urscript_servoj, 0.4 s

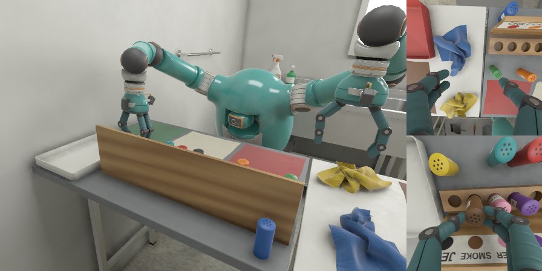R joints 142 54 -107 66 118 -84 -55, 639 -179 120, 7 -1 -100, -2 100 -1, 28, tips 0 -22 145, 12 23 147, -12 22 146. L joints 148 79 -99 68 -68 106 -70, 562 375 226, 1 0 -100, 0 -100 0, 90, tips 0 54 146, 12 -53 147, -12 -53 147. Torso joints 356. Base. Camera 1136 316 425, -82 -42 -38, -48 88 5
servoj([2.4818, 0.9447, -1.8595, 1.1598, 2.0516, -1.4732, -0.9577]) # right
rq_move(199) # right
set_thumb([0.000, -0.022, 0.145]) # right
set_index([0.012, 0.023, 0.147]) # right
set_middle([-0.012, 0.022, 0.146]) # right
servoj([2.5793, 1.3751, -1.7266, 1.1890, -1.1901, 1.8538, -1.2226]) # left
rq_move(73) # left
set_thumb([0.000, 0.054, 0.146]) # left
set_index([0.012, -0.053, 0.147]) # left
set_middle([-0.012, -0.053, 0.147]) # left
set_torso([0.356])
set_base([0.000, 0.000, 0.0000])

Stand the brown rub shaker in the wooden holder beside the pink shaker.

servoj([2.4525, 0.9418, -1.8580, 1.1764, 2.0368, -1.4500, -0.9462]) # right
rq_move(230) # right
set_thumb([0.000, -0.012, 0.142]) # right
set_index([0.012, 0.013, 0.144]) # right
set_middle([-0.012, 0.015, 0.144]) # right
rq_move(72) # left
set_thumb([0.000, 0.055, 0.146]) # left
